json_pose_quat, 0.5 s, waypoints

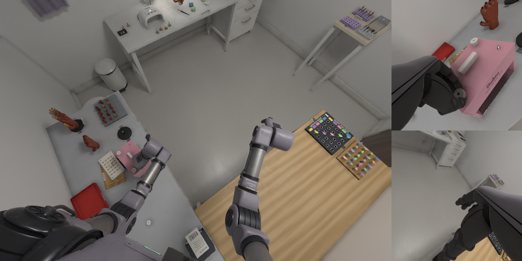R 597 -185 315, 0 0 -100, 100 0 0, 96, tips 15 -12 123, 26 105 124, 5 106 125, -16 106 122, -40 102 103. L 251 371 133, 1 0 -100, 73 -69 1, 16, tips 15 -30 124, 22 -62 125, 5 -60 124, -12 -42 56, -28 -40 51. Base. Camera 212 21 1052, 34 14 -93, 38 -93 0
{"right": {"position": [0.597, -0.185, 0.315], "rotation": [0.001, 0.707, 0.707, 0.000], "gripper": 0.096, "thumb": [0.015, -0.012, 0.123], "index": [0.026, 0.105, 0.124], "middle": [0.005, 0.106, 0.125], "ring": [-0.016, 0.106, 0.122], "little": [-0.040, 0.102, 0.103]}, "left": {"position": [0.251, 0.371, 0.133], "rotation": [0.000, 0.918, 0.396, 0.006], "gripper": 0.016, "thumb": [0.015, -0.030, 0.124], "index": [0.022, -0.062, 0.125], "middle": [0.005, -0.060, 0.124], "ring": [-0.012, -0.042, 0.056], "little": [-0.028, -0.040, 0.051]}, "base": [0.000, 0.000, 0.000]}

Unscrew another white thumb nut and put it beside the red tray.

{"right": {"rotation": [0.000, 0.707, 0.707, 0.000]}, "left": {"position": [0.250, 0.372, 0.133], "rotation": [0.001, 0.811, 0.585, 0.001], "gripper": 0.001, "thumb": [0.017, -0.045, 0.120], "index": [0.021, -0.055, 0.123], "middle": [0.005, -0.054, 0.122], "little": [-0.027, -0.039, 0.052]}}
